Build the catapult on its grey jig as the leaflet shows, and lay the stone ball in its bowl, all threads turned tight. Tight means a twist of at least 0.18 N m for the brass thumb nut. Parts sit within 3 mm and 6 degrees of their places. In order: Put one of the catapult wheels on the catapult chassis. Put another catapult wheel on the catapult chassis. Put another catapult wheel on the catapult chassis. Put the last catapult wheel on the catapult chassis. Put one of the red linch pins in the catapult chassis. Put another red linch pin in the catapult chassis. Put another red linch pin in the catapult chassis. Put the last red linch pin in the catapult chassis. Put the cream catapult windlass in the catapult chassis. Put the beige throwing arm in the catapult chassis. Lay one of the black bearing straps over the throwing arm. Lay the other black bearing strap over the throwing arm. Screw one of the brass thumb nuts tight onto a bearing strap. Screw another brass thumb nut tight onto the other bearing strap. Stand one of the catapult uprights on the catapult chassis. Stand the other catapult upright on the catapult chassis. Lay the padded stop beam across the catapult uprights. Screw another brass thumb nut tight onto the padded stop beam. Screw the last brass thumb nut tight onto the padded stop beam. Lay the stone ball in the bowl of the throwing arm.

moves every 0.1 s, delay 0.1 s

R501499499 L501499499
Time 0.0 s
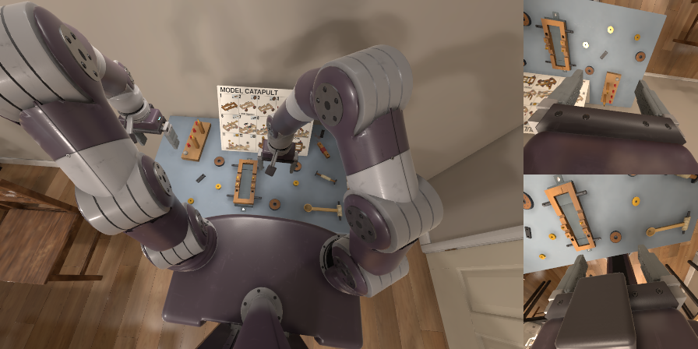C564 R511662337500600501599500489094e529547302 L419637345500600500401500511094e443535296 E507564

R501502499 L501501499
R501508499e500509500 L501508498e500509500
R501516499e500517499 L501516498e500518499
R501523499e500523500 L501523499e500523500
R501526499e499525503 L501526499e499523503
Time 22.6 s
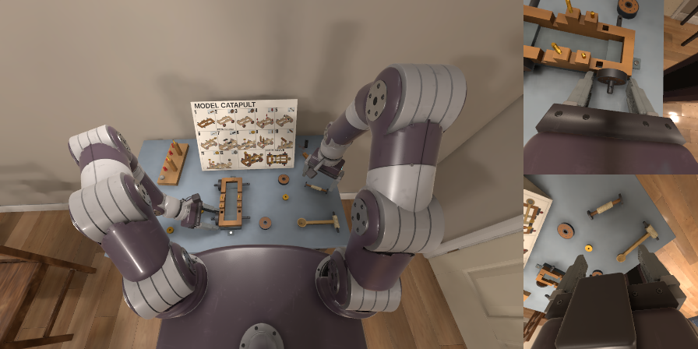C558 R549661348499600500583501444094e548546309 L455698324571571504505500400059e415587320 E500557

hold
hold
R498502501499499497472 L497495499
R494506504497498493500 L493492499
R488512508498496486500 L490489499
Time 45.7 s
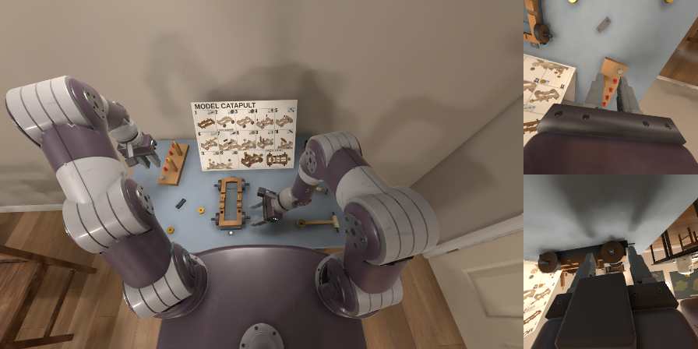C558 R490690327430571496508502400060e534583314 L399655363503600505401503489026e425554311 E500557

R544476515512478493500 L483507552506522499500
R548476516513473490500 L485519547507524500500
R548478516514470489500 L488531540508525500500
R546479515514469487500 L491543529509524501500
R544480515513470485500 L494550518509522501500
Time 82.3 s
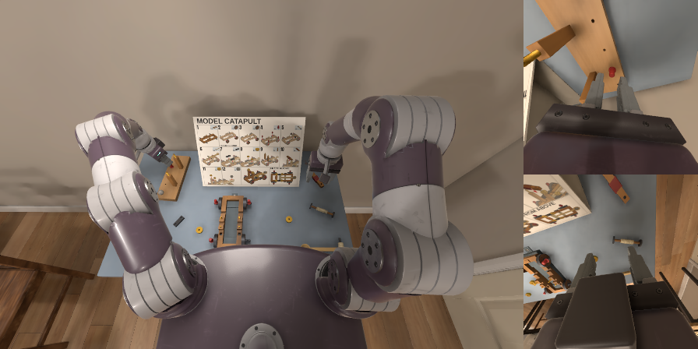C558 R549662349500600499600500490060e548553302 L395687385513598517417501556027e415586327 E500557

L501502499501500501500
hold
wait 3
L501499499
L502499499
hold
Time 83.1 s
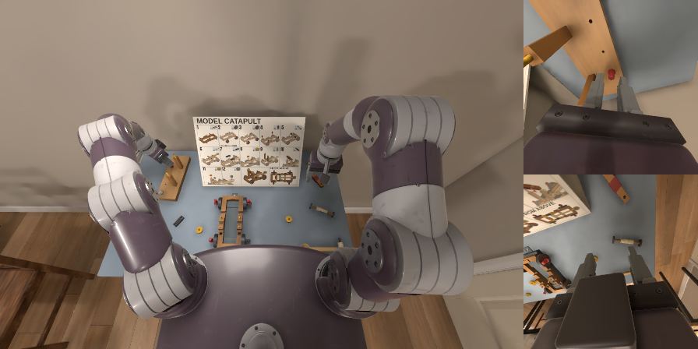C558 R549662349500600499600500490060e548553303 L395688385512598518417500556027e415588328 E500557

hold
hold
L500503499
L499507499
L498510499
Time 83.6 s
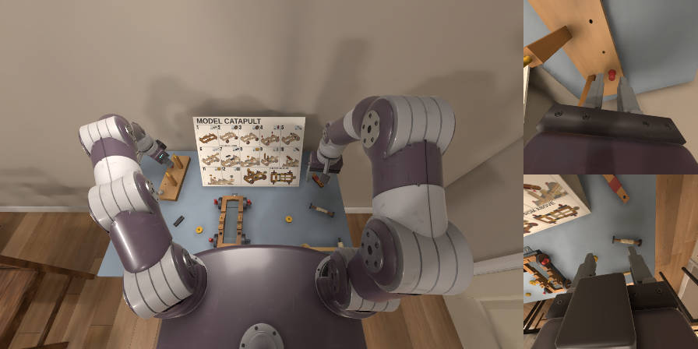C558 R549662349500600499600500490060e548553303 L395689385512598517417500556027e415588328 E500557

L499512498
L500511498
L500507499
L500504499
hold
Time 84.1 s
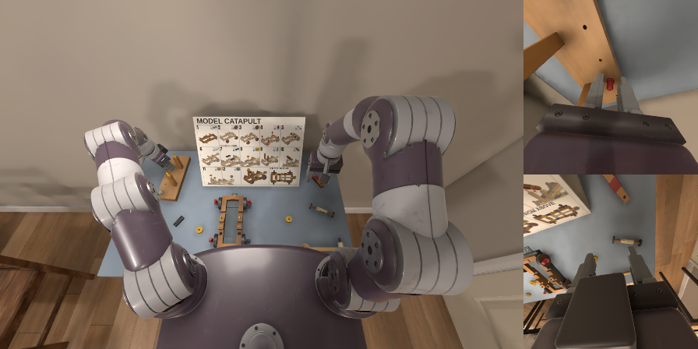C558 R549662349500600499600500490060e548553303 L395695385512598517417500556027e414593329 E500557

hold
L501498499500500501473
hold
hold
hold
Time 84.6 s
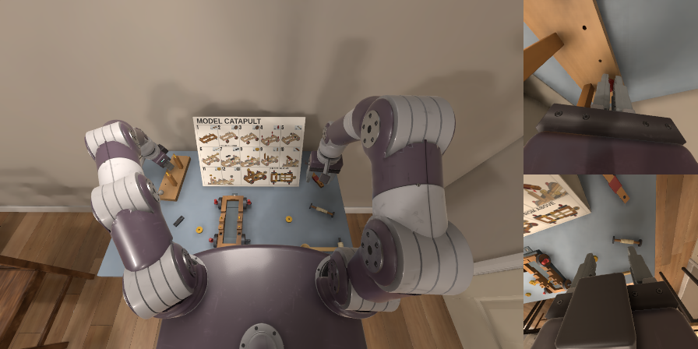C558 R549662349500600499600500490060e548553303 L395695385511598517417500556011e414593329 E500557

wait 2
L501494499
L501488499
L501483499
L501479499
L501474498499497500500
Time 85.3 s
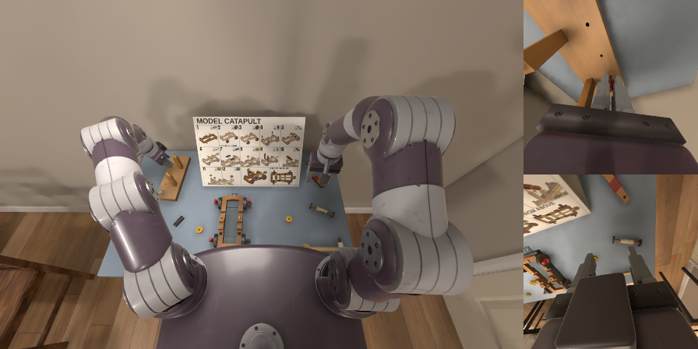C558 R549662349500600499600500490060e548553303 L395690385511598518417499556011e415590328 E500557

L502467497498493499500
L506457494497485499500
L512449489496478500500
L522452480495473500500
L530460472494470499500
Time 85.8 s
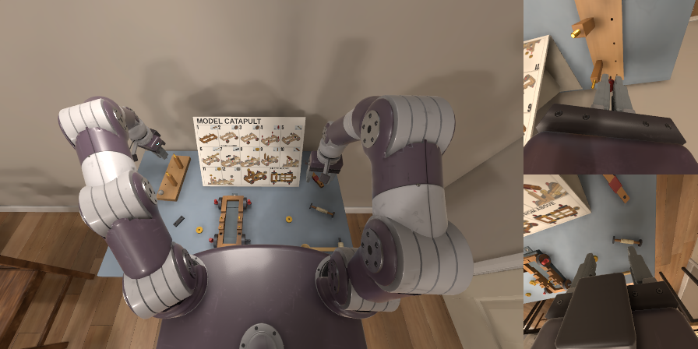C558 R549662349500600499600500490060e548553303 L398669381507598516405501532011e420573323 E500557

L538473466494471499500
L543485461495473500500
L545494459496475500500
L545498459497475500500
L545499459497476500500
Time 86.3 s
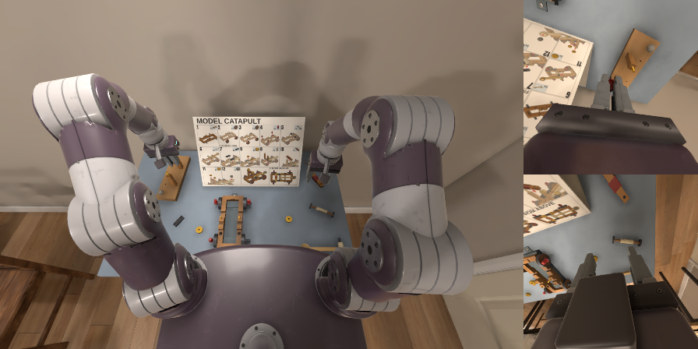C558 R549662349500600499600500490060e548554303 L419659363500599512402502482011e434553312 E500557

Re500501500 L545499459497476500500e525482484
L545500459498476500500
L545500459498476501500
L545500459498476501500
L545500459499476501500
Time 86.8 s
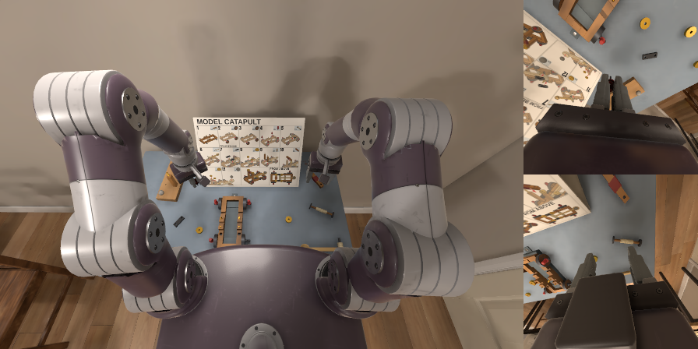C558 R549663350500600499600500490060e548555303 L444660342493600507419499441011e448545301 E500557

L545500459499476501500
L545500459499476501500
L545500459500476501500
L544502459500476501500
L543509460500474502500
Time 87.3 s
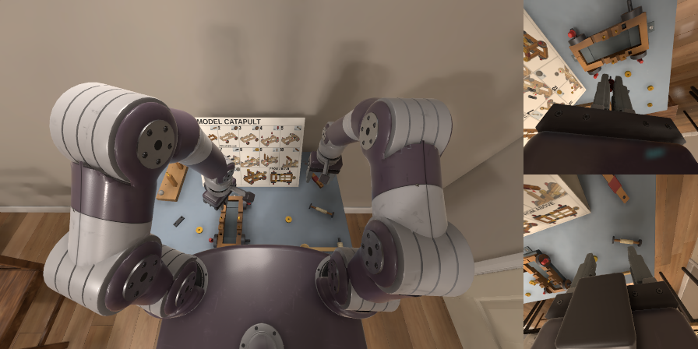C558 R549663350500600499600500490060e547555303 L468660322487599504453498412011e462542290 E500557

L541518463500472502500
L534531469501470502500
L526542475502471503500
L516545484502476502500
L507542492502483501500e527533517
